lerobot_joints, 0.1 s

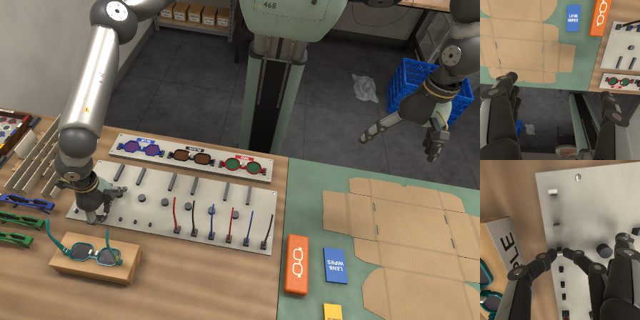R joints 84 30 -127 42 -57 24 -69, 647 -421 24, 0 0 -100, -100 1 0, 7, tips 0 -13 145, 23 90 140, 0 11 147, -23 88 140. L joints 137 46 -131 113 -75 27 -121, 486 290 327, 0 0 -100, 0 -100 0, 126, tips 0 76 145, 23 -74 147, 0 -74 147, -23 -74 147. Torso joints 782. Base. Camera 991 -34 815, -61 -4 -79, -16 98 8
{"right_j1.pos": 83.8, "right_j2.pos": 30.3, "right_j3.pos": -126.5, "right_j4.pos": 42.0, "right_j5.pos": -56.9, "right_j6.pos": 24.2, "right_j7.pos": -68.7, "right_grip.pos": 5, "right_thumb_x.pos": 0.0, "right_thumb_y.pos": -13.5, "right_thumb_z.pos": 144.5, "right_index_x.pos": 23.0, "right_index_y.pos": 89.5, "right_index_z.pos": 139.6, "right_middle_x.pos": 0.0, "right_middle_y.pos": 11.1, "right_middle_z.pos": 146.8, "right_ring_x.pos": -23.0, "right_ring_y.pos": 88.3, "right_ring_z.pos": 140.5, "left_j1.pos": 137.4, "left_j2.pos": 46.4, "left_j3.pos": -131.0, "left_j4.pos": 113.1, "left_j5.pos": -74.6, "left_j6.pos": 26.7, "left_j7.pos": -121.2, "left_grip.pos": 100, "left_thumb_x.pos": 0.0, "left_thumb_y.pos": 75.7, "left_thumb_z.pos": 144.9, "left_index_x.pos": 23.0, "left_index_y.pos": -74.0, "left_index_z.pos": 146.6, "left_middle_x.pos": 0.0, "left_middle_y.pos": -74.0, "left_middle_z.pos": 146.6, "left_ring_x.pos": -23.0, "left_ring_y.pos": -74.0, "left_ring_z.pos": 146.6, "t1.pos": 782.0, "forward.pos": 0.0, "left.pos": 0.0, "turn_left.pos": 0.0}

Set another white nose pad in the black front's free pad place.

{"right_j1.pos": 84.1, "right_j2.pos": 30.6, "right_j3.pos": -126.4, "right_j4.pos": 42.6, "right_j5.pos": -57.0, "right_j6.pos": 24.0, "right_j7.pos": -68.6, "right_grip.pos": 0, "right_thumb_x.pos": 0.0, "right_thumb_y.pos": -5.3, "right_thumb_z.pos": 141.1, "right_index_x.pos": 23.0, "right_index_y.pos": 85.5, "right_index_z.pos": 141.8, "right_middle_x.pos": 0.0, "right_middle_y.pos": -2.9, "right_middle_z.pos": 140.8, "right_ring_x.pos": -23.0, "right_ring_y.pos": 89.2, "right_ring_z.pos": 140.3, "left_j1.pos": 137.4, "left_j2.pos": 46.5, "left_j3.pos": -131.0, "left_j4.pos": 113.1, "left_j5.pos": -74.6, "left_j6.pos": 26.7, "left_j7.pos": -121.2, "left_grip.pos": 100, "left_thumb_x.pos": 0.0, "left_thumb_y.pos": 75.7, "left_thumb_z.pos": 144.9, "left_index_x.pos": 23.0, "left_index_y.pos": -74.0, "left_index_z.pos": 146.6, "left_middle_x.pos": 0.0, "left_middle_y.pos": -74.0, "left_middle_z.pos": 146.6, "left_ring_x.pos": -23.0, "left_ring_y.pos": -74.0, "left_ring_z.pos": 146.6, "t1.pos": 782.0, "forward.pos": 0.0, "left.pos": 0.1, "turn_left.pos": 0.0}
